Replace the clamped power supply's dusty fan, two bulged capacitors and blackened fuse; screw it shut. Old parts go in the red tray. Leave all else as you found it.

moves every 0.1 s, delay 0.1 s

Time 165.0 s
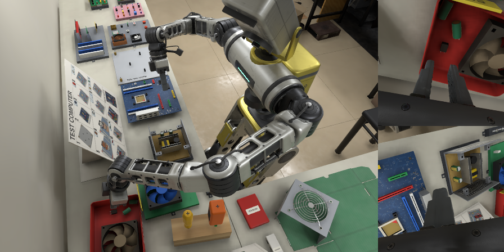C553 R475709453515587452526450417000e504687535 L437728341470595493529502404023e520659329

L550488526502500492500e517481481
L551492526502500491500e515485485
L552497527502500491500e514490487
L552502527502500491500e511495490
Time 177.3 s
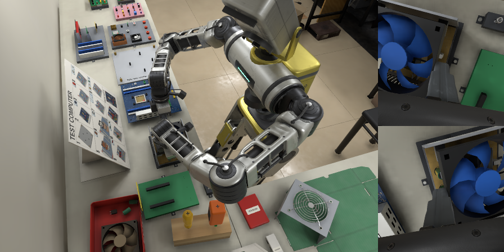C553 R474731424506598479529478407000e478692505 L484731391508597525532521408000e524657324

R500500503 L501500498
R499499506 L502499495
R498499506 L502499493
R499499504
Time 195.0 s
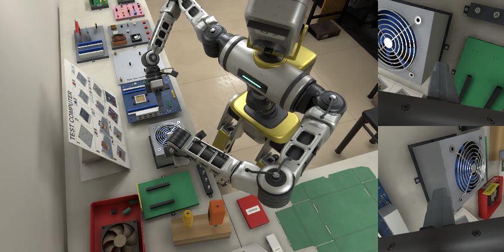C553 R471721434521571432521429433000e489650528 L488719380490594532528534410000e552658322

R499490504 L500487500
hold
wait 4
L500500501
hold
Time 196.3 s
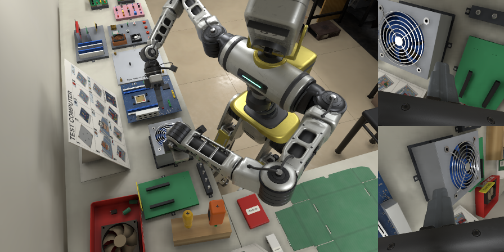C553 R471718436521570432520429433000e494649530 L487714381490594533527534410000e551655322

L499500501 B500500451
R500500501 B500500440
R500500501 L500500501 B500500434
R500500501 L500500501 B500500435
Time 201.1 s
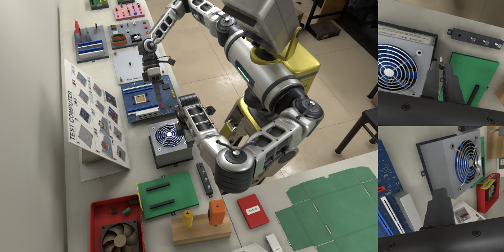C553 R469715443521571432521429432000e496659538 L498714390500600500529500404008e524642325

L459500530
L459502529e479504538
L459502529
L459501529
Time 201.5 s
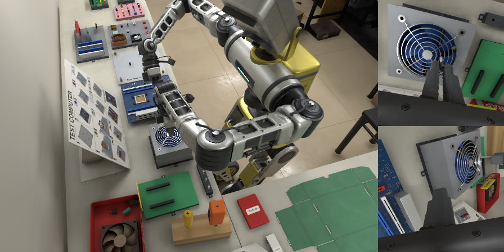C553 R469715443521571432521429432000e496659538 L480714403501600500529500404008e514644341

L461502528
L470507521
L481511513
L491509505
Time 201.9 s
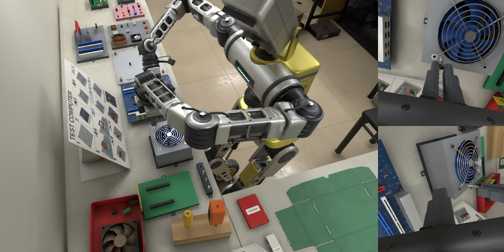C553 R469715443521571432521429432000e496659538 L464715414501600500529500404008e507648358

hold
hold
hold
hold
L501502500498499500500
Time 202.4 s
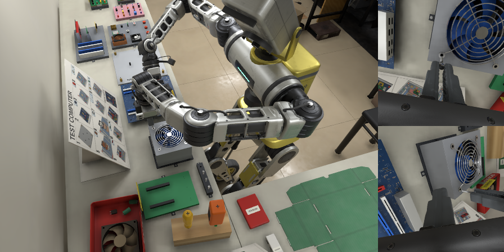C553 R469715443521571432521429432000e496659538 L462717416500600500529500404008e507650360

L502503501497499500500
L501502501497500500500
L500502500
L500505500
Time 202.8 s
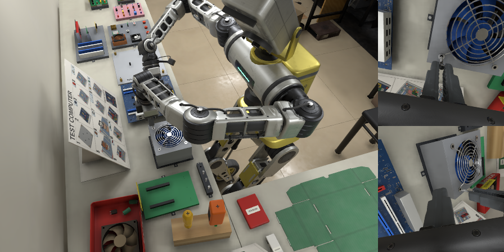C553 R469715443521571432521429432000e496659538 L462718416500600497530497405008e506650362

L500507500
L500505500
hold
hold
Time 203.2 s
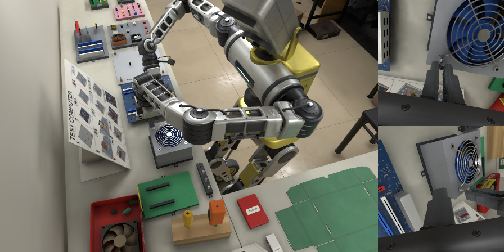C553 R469715443521571432521429432000e496659538 L462720416500600497530497405008e506651362

hold
L500506500
L500512500
L500514500
L500513500
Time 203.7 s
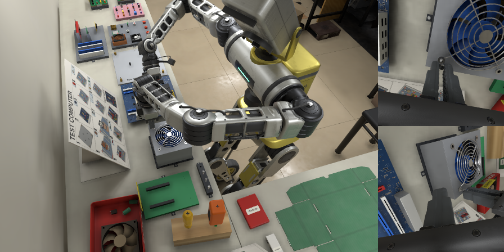C553 R469715443521571432521429432000e496659538 L462723416500600497529497405008e506653362

L500508500e500502501
Le500499501
hold
hold
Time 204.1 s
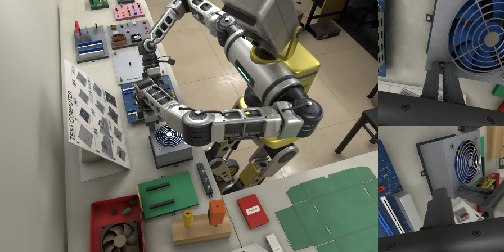C553 R469715443521571432521429432000e496659538 L462726416500600497529497404008e506654363

L501501500500500500510
L501501500500500500508
L500500500
hold
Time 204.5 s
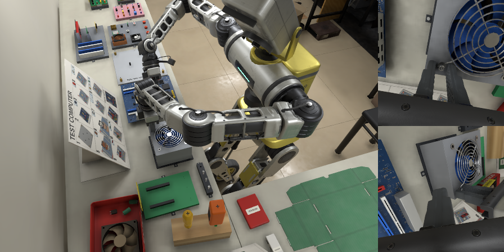C553 R469715443521571432521429432000e496659538 L462726416500600497529497404016e506654363

hold
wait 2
L500492500
L502485498
L511488491
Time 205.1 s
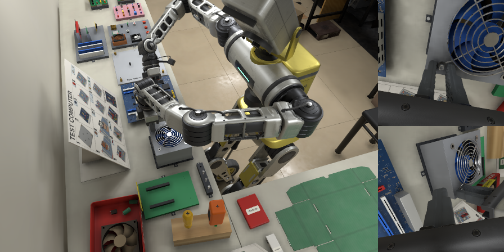C553 R469715443521571432521429432000e496659538 L462725416500600497529497404016e506654363

L521495483501500500500
L530499474e510488462
L537499470
L540499469501500499500
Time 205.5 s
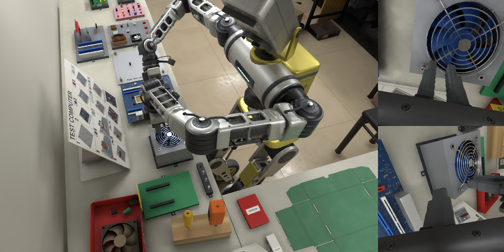C553 R469715443521571432521429432000e496659538 L470722409499600498529498404016e509649351

L540500468
L540500467
L540500468e524492463
L539504469501500500500e526494465
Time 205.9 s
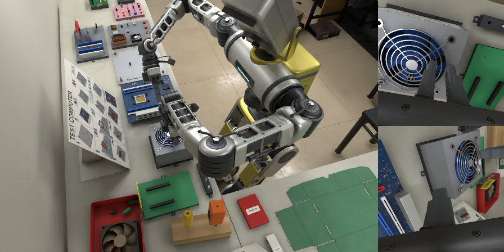C553 R469715443521571432521429432000e496659538 L488721396500600499529499404016e517646333

L538509469
L536516470
L534523473
L529530478
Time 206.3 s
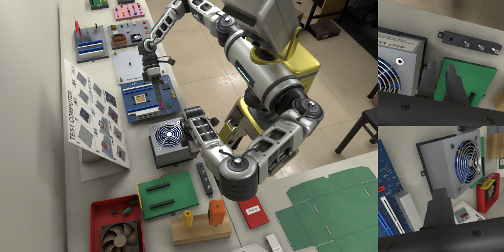C553 R469715443521571432521429432000e496659538 L505725382499600500529500404016e529646319

L522533483
L512529490
L504522496e498511502
L500512500
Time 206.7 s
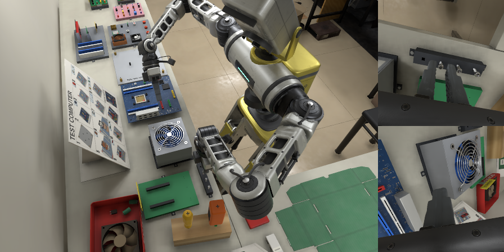C553 R469715443521571432521429432000e496659538 L515738375500600500529500404016e536653313

L499504500
hold
L500500500500500500484
hold
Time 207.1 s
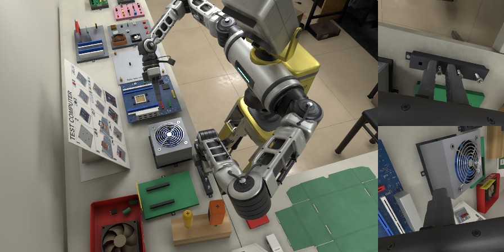C553 R469715443521571432521429432000e497659538 L514741375500600500529500404016e535654314

hold
hold
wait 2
L500495500
L500490500
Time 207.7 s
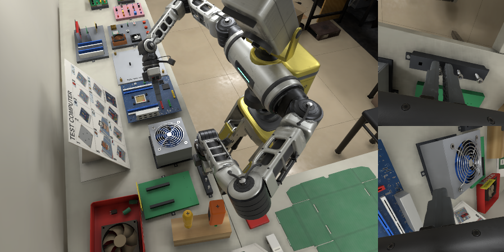C553 R469715443521571432521429432000e497659538 L514741375500600500529500404008e535654314

L500481500
L499472501
L494465509
L487461518
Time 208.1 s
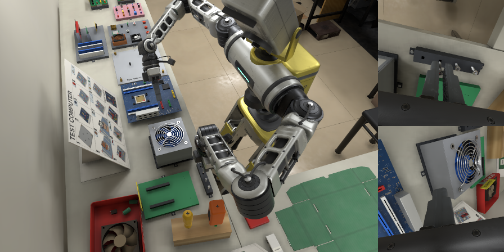C553 R469715443521571432521429432000e497659538 L514733375499600500529500404008e537650313

L481462526e480478522
L478467532e476481526
L475477537e472487533
L473488538e472494534
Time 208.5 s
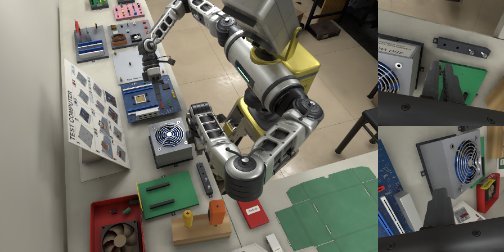C553 R469715443521571432521429432000e496659538 L508719384500600499529500404008e529641320

L478501530
L486510520
L493509509
hold
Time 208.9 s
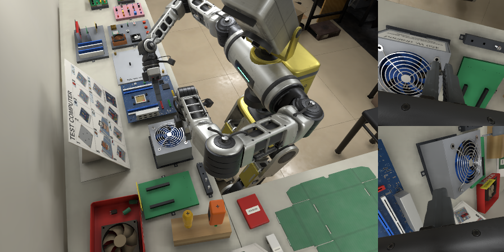C553 R469715443521571432521429432000e496659538 L498716398500600499529499404008e519641333

hold
hold
hold
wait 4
L501502500498500499500
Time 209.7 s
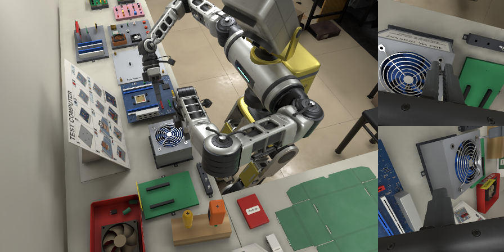C553 R469715443521571432521429432000e496659538 L497717399500600500529500404008e518641333

L501503500496500499500
L501502500
L500501500
L500504500
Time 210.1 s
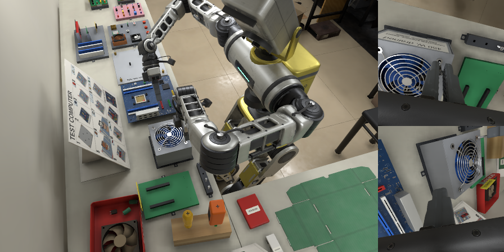C553 R469715443521571432521429432000e496659538 L497718399501600496529496404008e517641335

L500508500
hold
hold
hold
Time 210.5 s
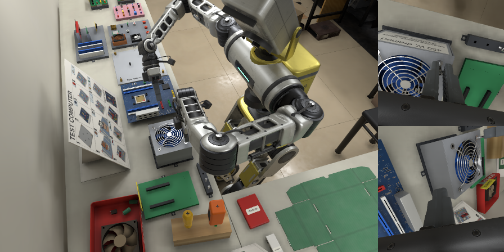C553 R469715443521571432521429432000e496659538 L497720399501600496529496404008e517643335

L500506500
L500512500
L501514500
L500512500
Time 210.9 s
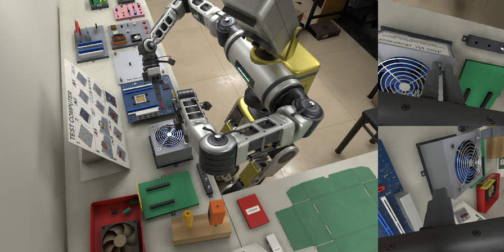C553 R469715443521571432521429432000e496659538 L497722399501600496529496404008e517644335

L500508500
hold
hold
L501500499499499500510
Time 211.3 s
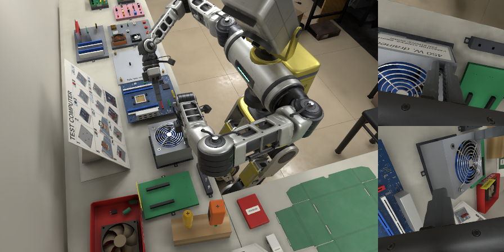C553 R469715443521571432521429432000e496659538 L497726399501600497529497404008e516646336

L501500499499499500508
L500500500500500500500
hold
hold
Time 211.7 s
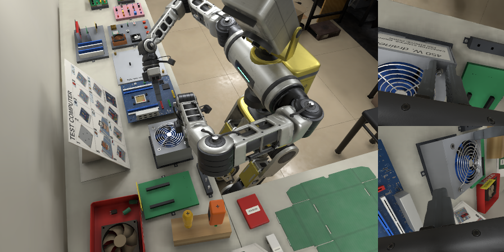C553 R469715443521571432521429432000e496659538 L498726399500600496530496405016e516646336

hold
L500491500
L501484498
L508487487501500500500e511489485
L515496475503500500500e520493472
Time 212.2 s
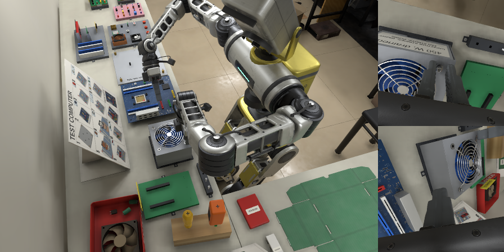C553 R469715443521571432521429432000e496659538 L498723399500600496530496405016e517644335

L521504464
L525510458502500500500
L526516456
L525521458
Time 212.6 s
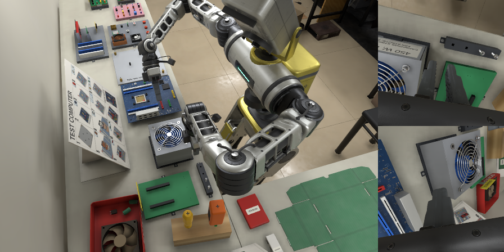C553 R469715443521571432521429432000e496659538 L506723385500600500530500404016e528643321

L522527463
L517531470e525514481
L510529483e511512491
R500501500 L503523494
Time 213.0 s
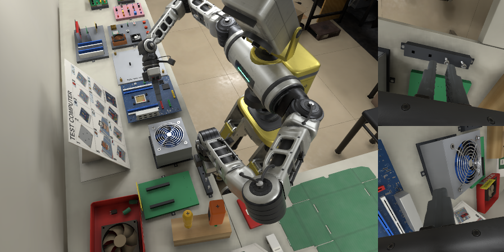C553 R469715443521571432521429432000e496659538 L515733370500600500530500404016e543649309

L500513500
L500505500
hold
L500499500500500500484
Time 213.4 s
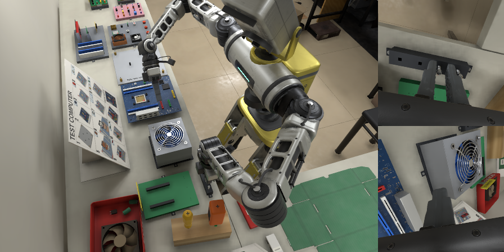C553 R469716443521571432521429432000e496659538 L517741367500600500529500404016e542653309

hold
hold
hold
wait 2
L500496500
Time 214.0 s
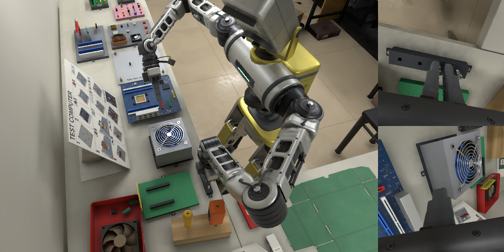C553 R469716443521571432521429432000e496659538 L517741367500600500529500404008e543653309

L500490500
L500481500
L499473502
L495467511
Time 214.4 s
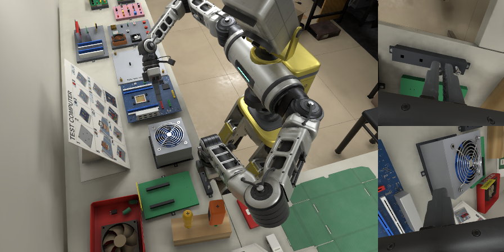C553 R469715443521571432521429432000e496659538 L517738367500600500530500404008e544650308

L490466521e485479512
L485469531e473480522
L482473538e468483527
L481476541e467486532
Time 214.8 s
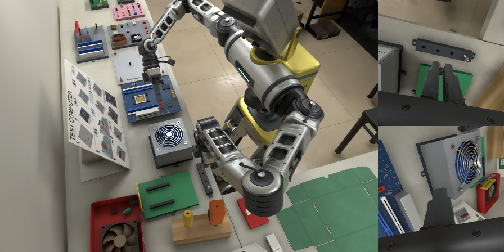C553 R469716443521571432521429432000e496659538 L513722375500600500529500404008e538642313

L481480542
L480487543
L479494545
L478499546
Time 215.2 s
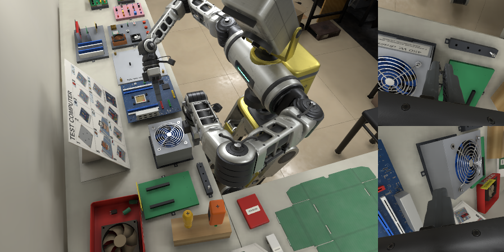C553 R469715443521571432521429432000e496659538 L504714393501600499530499404008e524638328

L478501546e475502545
L479501546
L480502544
L484506534
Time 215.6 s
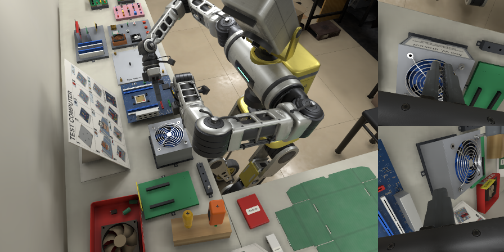C553 R469715443521571432521429432000e496659538 L495714413501600499530499404008e512639347

L489510522
L495508510
hold
hold
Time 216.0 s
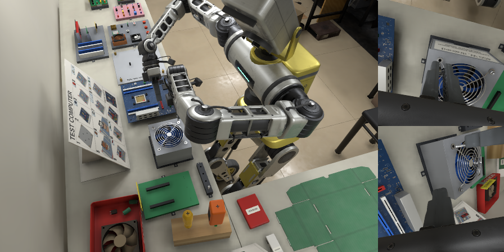C553 R469716443521571432521429432000e496659538 L490717424501600500529500404008e508643357

hold
L501501500497500500500
L501503500494500499500
L501502500495500499500
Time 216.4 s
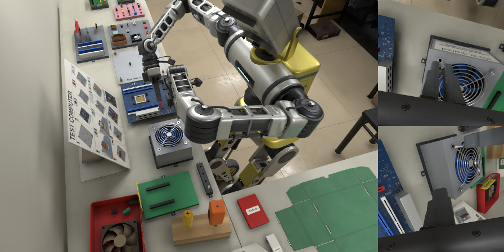C553 R469715443521571432521429432000e496659538 L490717424500600498530498404008e508642358

L500502500
L500505499
L500507500
L500505500
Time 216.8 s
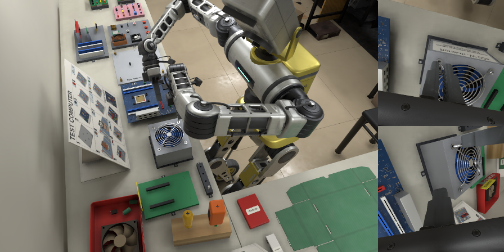C553 R469715443521571432521429432000e496659538 L490718424501600494530494405008e507643361

L500502500
hold
hold
L500506500
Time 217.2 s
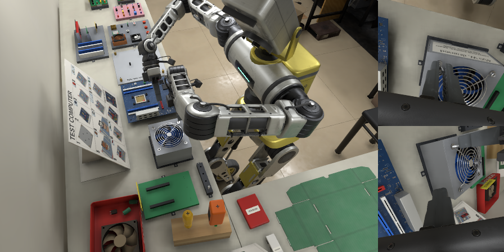C553 R469715443521571432521429432000e496659538 L490720424501600494529494405008e507644361

L500512500
L500514500
L500513500
L500508500
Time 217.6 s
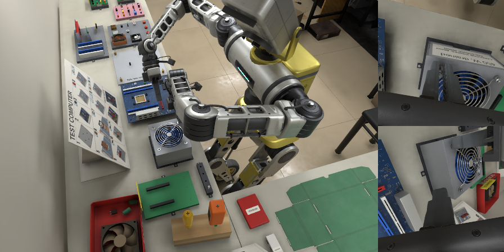C553 R469716443521571432521429432000e496659538 L490724424501600494529494405008e507646361

hold
hold
L500500499499500500510
L500500499499500500508
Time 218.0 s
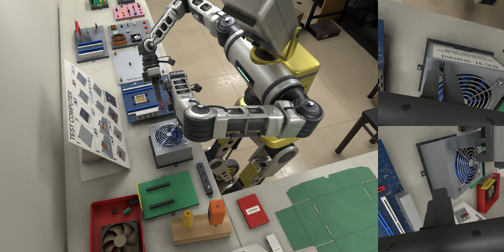C553 R469715443521571432521429432000e496659538 L490726424501600494529494405008e507647361

hold
hold
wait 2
L500491500e501492500
L501485498
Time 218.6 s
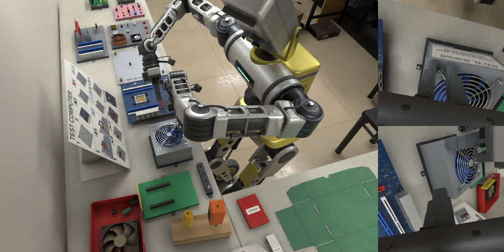C553 R469715443521571432521429432000e496659538 L490726424501600494529493405016e507647362

L506488487501500500500
L511496473502500500500
L514499461502500500500
L517499454502500500500e517493454
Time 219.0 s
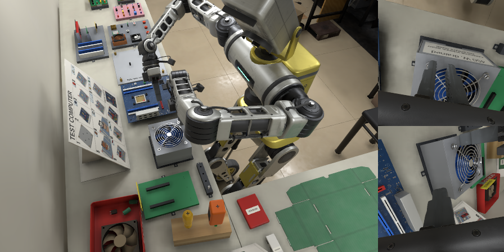C553 R469716443521571432521429432000e496659538 L492721418501600495529495405016e509643355

L519499452502500501500e523490450
L520500451502500501500e527494451
L519502452502500500500e531497451
L519505452e533500456
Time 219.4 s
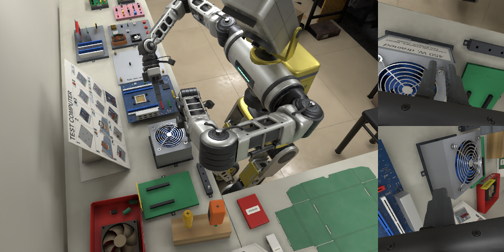C553 R469716443521571432521429432000e496659538 L499721401500600498529498404016e518640334

L519510452501500500500e536502460
L518515453e538506462
L518517453
L518518455
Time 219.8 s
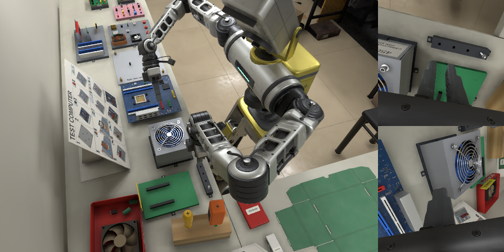C553 R469715443521571432521429432000e496659538 L509725377499600501529501404016e535641316

L516522460
L512527468
L507527482e514523492
L502522494e503520497
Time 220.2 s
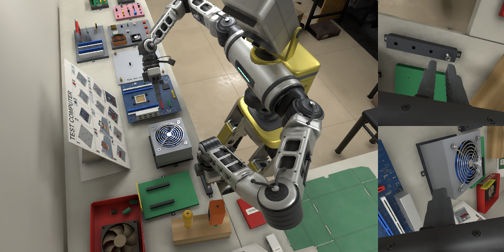C553 R469715443521571432521429432000e496659538 L516735360499600501529501404016e550647305

L500513499
hold
hold
L500499501500500500484
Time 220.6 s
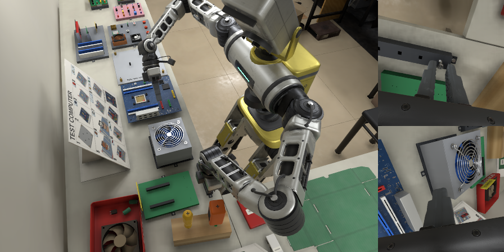C553 R469715443521571432521429432000e496659538 L517741359499600500529500404016e551653304

hold
hold
hold
hold
